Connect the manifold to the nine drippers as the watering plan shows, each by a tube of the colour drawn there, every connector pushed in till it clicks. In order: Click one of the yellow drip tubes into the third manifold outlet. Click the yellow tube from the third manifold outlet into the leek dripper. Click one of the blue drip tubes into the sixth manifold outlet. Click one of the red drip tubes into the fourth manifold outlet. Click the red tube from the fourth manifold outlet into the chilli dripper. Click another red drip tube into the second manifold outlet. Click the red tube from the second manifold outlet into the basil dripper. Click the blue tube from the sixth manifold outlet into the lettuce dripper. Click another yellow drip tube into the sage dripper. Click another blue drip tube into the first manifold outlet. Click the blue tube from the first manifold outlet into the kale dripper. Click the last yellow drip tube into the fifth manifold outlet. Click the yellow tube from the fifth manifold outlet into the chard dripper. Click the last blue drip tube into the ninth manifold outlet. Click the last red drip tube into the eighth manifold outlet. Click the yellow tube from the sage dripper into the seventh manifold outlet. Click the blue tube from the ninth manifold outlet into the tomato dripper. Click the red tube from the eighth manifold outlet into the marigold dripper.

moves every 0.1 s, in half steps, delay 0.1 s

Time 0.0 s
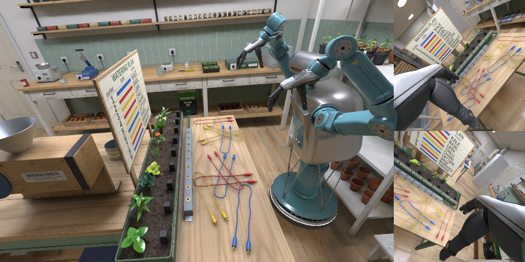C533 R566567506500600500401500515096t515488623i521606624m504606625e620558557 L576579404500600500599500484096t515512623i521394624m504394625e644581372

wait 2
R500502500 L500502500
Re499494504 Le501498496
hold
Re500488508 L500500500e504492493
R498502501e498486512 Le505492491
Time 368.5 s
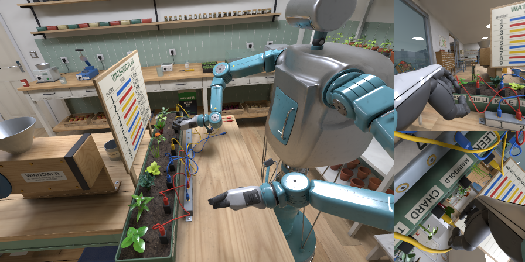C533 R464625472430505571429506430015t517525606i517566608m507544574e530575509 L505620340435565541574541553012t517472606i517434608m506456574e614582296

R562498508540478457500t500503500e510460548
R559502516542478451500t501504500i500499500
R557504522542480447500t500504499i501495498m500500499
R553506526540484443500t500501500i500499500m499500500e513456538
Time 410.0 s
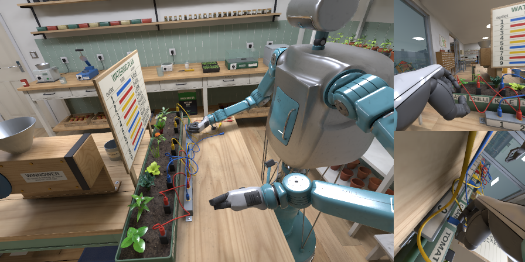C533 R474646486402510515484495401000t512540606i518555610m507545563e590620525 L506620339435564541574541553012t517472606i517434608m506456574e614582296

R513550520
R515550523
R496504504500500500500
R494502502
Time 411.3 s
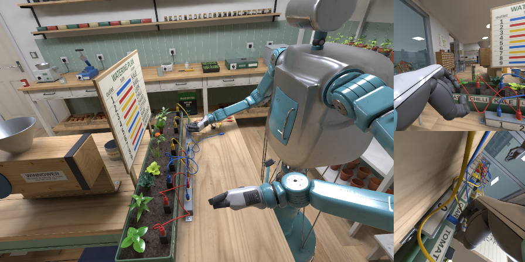C533 R474645487402510516484494402000t515539607i519553609m507545563e590620526 L506620340435565541574541553012t517472606i517434608m506456574e614582296

Rt503498498i500503497m500500506
Rt502494500i499508499m500499509
Rt503493501i499509500
Rt502494501m499499505
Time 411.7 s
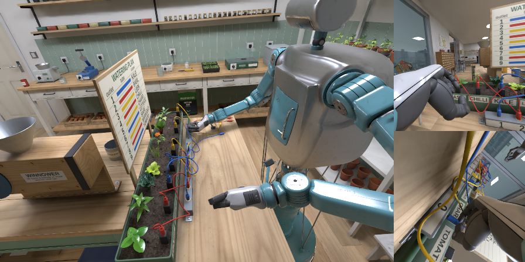C533 R474645487402510516484494402001t517535606i518558607m507544571e590620526 L506620340435565541574541553012t517472606i517434608m506456574e614582296

R500500500t501497500i500502500
Rt500499500i500501500
R502502502t500498500i500502500
R506506502
R506506502t500499500
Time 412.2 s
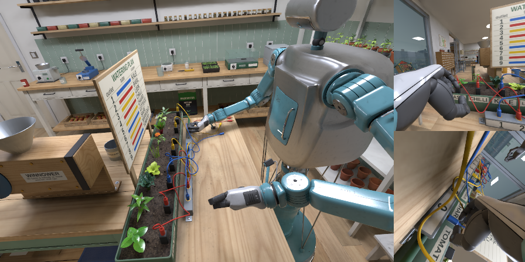C533 R474645487402510516484494401007t518531606i518563608m506543574e590620526 L505620340435565541574541553012t517472606i517434608m506456574e614582296

R504504500
hold
hold
R500500500i500499500
R498496500t500502499i500498499
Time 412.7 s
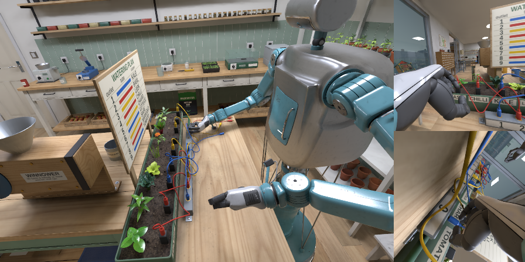C533 R475646487402511516484495401009t518530606i518564608m506543574e591620526 L505620340435565541574541553012t517472606i517434608m506456574e614582296

R498492498t500506498i500494498m500500498
R498494498t500505500i500496500m501500500
Ri500496501m500500501
Rt499496501i500496501
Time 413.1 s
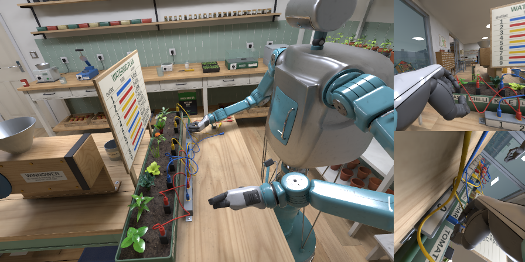C533 R475645487402510516484494401002t518534606i518560607m506543573e591620526 L505620340435565541574541553012t517472606i517434608m506456574e614582296

Rt500496500i501495500
Ri501495500
Ri500495500
Rt500501500i500499499
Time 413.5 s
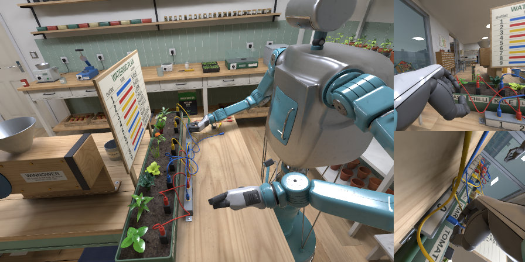C533 R474645487402510516484494401003t518531606i519555608m506543574e591620526 L505620340435565541574541553012t517472606i517434608m506456574e614582296

Rt500508498i501494496m500500498
Rt501514494i502488492m500500497
Rt502515492i503486491m500500497
Rt503515492i503486491m500500497
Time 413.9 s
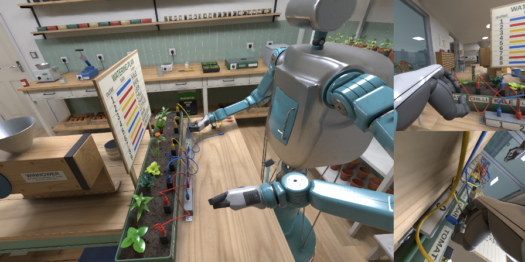C533 R474644487402510515484494401000t517535605i520552607m506543572e591620526 L506620340435565541574541553012t517472606i517434608m506456574e614582296

Rt503516492i503485490m500500497
Rm500500497
Rt503517491i504484489m500500497
Rt503517490m500500497
